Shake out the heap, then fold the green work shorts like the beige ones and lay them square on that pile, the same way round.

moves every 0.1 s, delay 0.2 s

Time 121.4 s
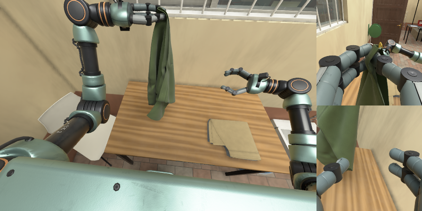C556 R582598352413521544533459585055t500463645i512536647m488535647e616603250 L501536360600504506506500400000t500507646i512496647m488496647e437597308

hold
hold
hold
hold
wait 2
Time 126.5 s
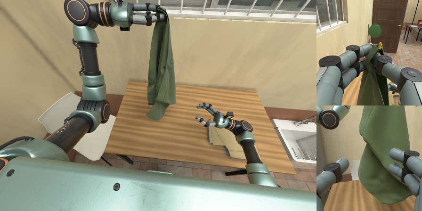C556 R554629327407479531532500595055t500463645i512536647m488535647e593624232 L501536360600503506506500400000t500507646i512496647m488496647e437597309

hold
hold
hold
hold
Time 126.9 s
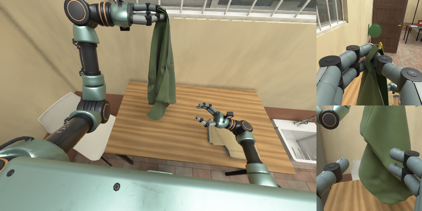C556 R554629327407479531532500595055t500463645i512536647m488535647e593624232 L501536360600503506506500400000t500507646i512496647m488496647e437597309

hold
hold
hold
hold
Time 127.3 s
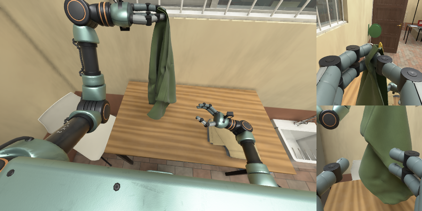C556 R554629327407479531532500595055t500463645i512536647m488535647e593624232 L501536360600503506506500400000t500507646i512496647m488496647e437597309

hold
hold
hold
hold
